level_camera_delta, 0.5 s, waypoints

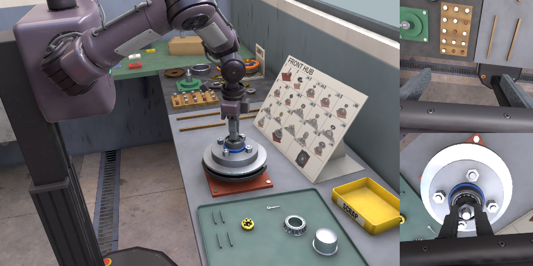R 66 548 931, 0 100 0, 32 0 95, 23. L -106 361 1455, 0 100 0, 21 0 -98, 110. Base. Camera 705, -4 50 86, 100 7 0

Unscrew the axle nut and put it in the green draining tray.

R500500501500500500515 L500500500 B500500500
